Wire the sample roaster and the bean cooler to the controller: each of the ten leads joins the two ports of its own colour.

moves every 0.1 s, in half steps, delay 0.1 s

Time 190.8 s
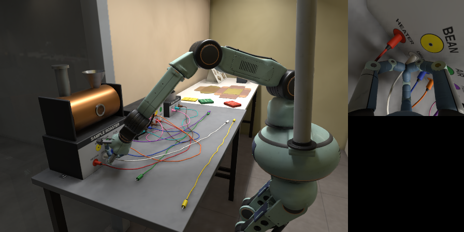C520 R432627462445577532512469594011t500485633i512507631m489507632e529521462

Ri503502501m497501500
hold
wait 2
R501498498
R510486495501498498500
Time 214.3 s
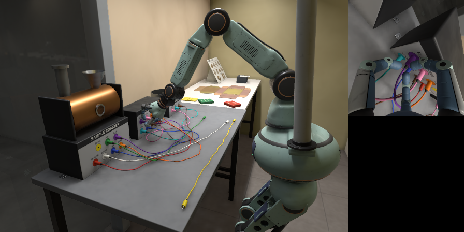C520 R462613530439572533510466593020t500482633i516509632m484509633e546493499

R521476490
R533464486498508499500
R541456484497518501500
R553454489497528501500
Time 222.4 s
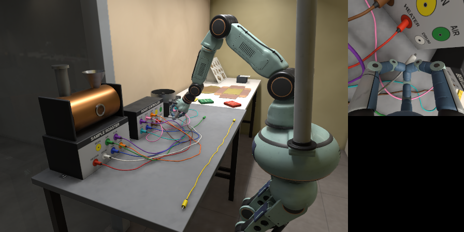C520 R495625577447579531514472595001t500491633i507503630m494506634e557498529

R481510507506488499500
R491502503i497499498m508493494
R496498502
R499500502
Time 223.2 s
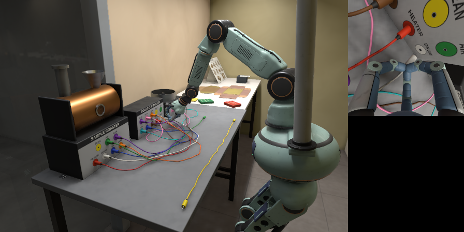C520 R491627578446579530507469595001t500491633i507504630m494507634e555501530

R473498509497510498500
R476498508499508497500
R486498507
R485498509501500503500
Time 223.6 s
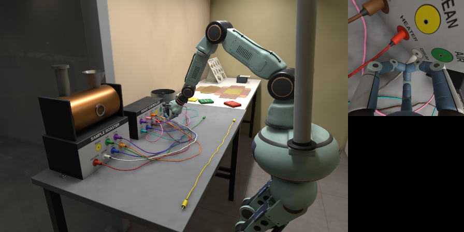C520 R487627579449580532511470595001t500491633i507503630m494506634e553502529

R479500510502500504500t500507496i496498498m508492493
R476500511502500504500t500508495i495498497m510492492
R474498512i495498497m511492491
R475498513
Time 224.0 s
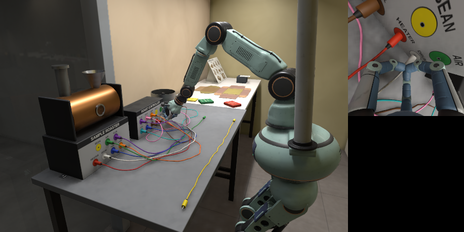C520 R485627580448579532512469594001t500491633i506503630m493506634e553503529

hold
R487498506i495498497
R497498501
R501498498
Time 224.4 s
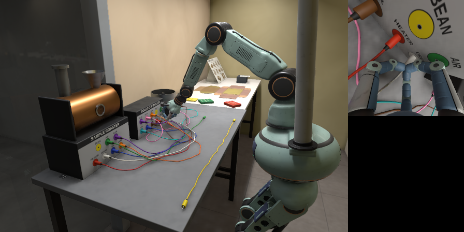C520 R485627581447579532512469594001t500491633i506503630m493506634e553503529

R504500498
hold
Ri496498497m509492492
Rt500506496i497499498m508493493
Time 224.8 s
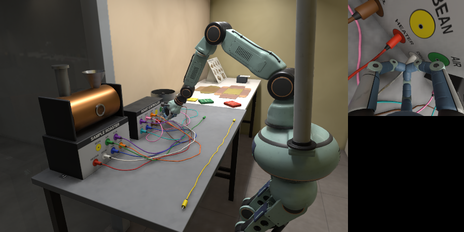C520 R486627580447578533512469594001t500492633i507503630m494507634e553503529

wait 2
Rt500502497i500500499m504495495
Rt500496498i505503501m496499497
Rt500491499i508505502m491502498
R501498498t500491500i508505502m490503499
Rt500494501
Rm497502501
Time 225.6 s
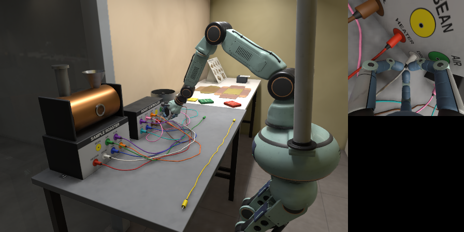C520 R486627580447578533512469594017t500483632i514508632m486508632e553503529

hold
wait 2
R503496499
R512484493
R520468487499504502500
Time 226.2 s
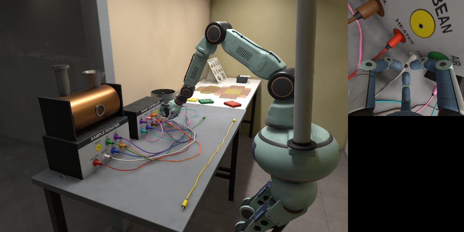C520 R486626580447578533512469594021t500482633i516509632m484509633e553502529

R530458483496514507500
R535452482492524512500
R539452484493532515500
R544454488494536513500
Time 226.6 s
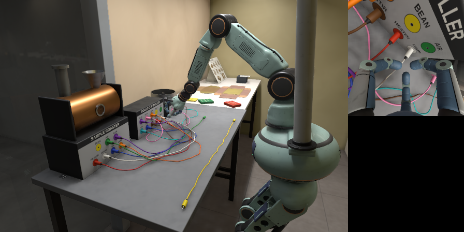C520 R493616577447576537526474593021t500482633i516509632m484509633e560491523

R549462494496536509500
R552470500499536509500
R553480506501536506500
R554488509502538501500
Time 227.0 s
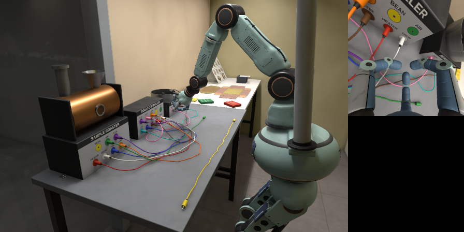C520 R504608576452573549552479583021t500482633i516509632m484509633e564484518

R553494513503538499500
R553500517502538497500
R551506521502538494500
R549510520502540494500
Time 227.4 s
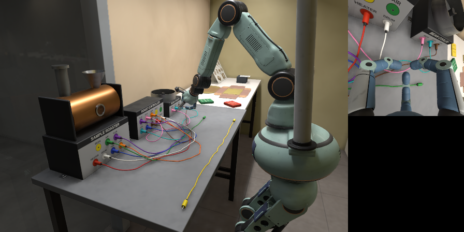C520 R516607580469573561573477565021t500482633i516509632m484509633e565483517

R547512519502540494500
R545514519500538493500
R543516523499538494500
R540518523499538494500
